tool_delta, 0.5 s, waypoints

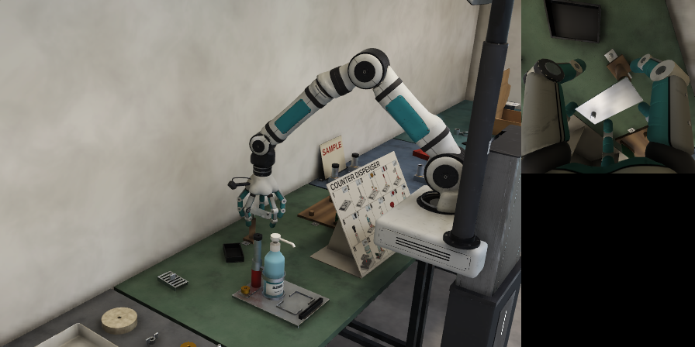R 27 841 1746, 0 100 0, 62 0 79, 110, tips 0 -63 147, 60 -20 147, 37 51 147, -37 51 147, -60 -20 147. Base. Camera 943, 1 37 93, 100 -3 0

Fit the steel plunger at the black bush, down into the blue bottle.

R500500500500500500482t500510500i491503500m494492500r505493500l509503500 B500500500
